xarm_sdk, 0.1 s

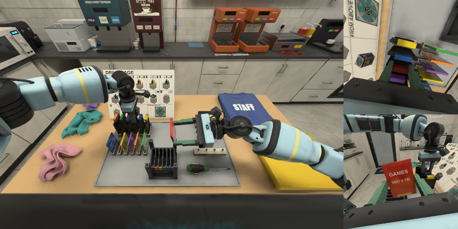R 371 -18 228, 2 99 -17, 98 1 17, 69. L 539 194 129, 0 0 -100, -100 0 0, 39. Base. Head 0 46. Camera 116 0 587, 69 0 -72, 0 -100 0
right.set_servo_cartesian([370.8, -17.7, 228.0, 134.5, -76.0, 135.0])
right.set_gripper_position(533)
left.set_servo_cartesian([538.7, 193.9, 128.8, -179.9, -0.3, -90.3])
left.set_gripper_position(301)
base.move(0.0, 0.0, 0.0)
head.move(0.1, 46.0)

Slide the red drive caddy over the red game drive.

right.set_servo_cartesian([370.7, -17.7, 228.3, 134.5, -76.0, 135.1])
right.set_gripper_position(464)
left.set_servo_cartesian([539.5, 193.8, 160.6, -179.8, -0.3, -90.2])
left.set_gripper_position(232)
head.move(0.2, 46.0)
